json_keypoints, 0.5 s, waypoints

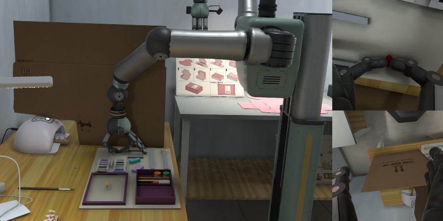R 279 -251 433, 0 0 -100, 0 100 0, 126, tips 0 -75 145, 23 74 147, 0 74 147, -23 74 147. L 579 41 6, -3 -1 -100, 98 19 -3, 3, tips 0 13 129, 23 -97 134, 0 -8 131, -23 -95 135. Base. Camera 385 1426 565, 1 -96 -27, -100 -2 3
{"right": {"points": [278.8, -251.7, 552.9, 278.6, -324.5, 432.7, 278.6, -178.4, 433.0], "thumb": [0.0, -75.3, 145.1], "index": [23.0, 73.6, 146.7], "middle": [0.0, 73.6, 146.7], "ring": [-23.0, 73.6, 146.7]}, "left": {"points": [582.9, 41.3, 126.3, 590.5, 42.9, 6.0, 567.7, 38.4, 6.7], "thumb": [0.0, 12.7, 128.6], "index": [23.0, -96.9, 134.2], "middle": [0.0, -8.3, 130.8], "ring": [-23.0, -95.3, 134.6]}, "base": [0.0, 0.0, 0.000]}

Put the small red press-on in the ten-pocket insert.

{"right": {"points": [279.3, -251.4, 552.8, 279.0, -324.4, 432.8, 279.0, -178.3, 432.8]}, "left": {"points": [582.1, 44.7, 146.8, 587.9, 45.8, 26.6, 568.1, 43.2, 27.2], "thumb": [0.0, 10.0, 127.9], "index": [23.0, -95.3, 135.7], "middle": [0.0, -5.3, 128.5], "ring": [-23.0, -90.9, 138.2]}, "base": [-0.1, 0.1, 0.000]}
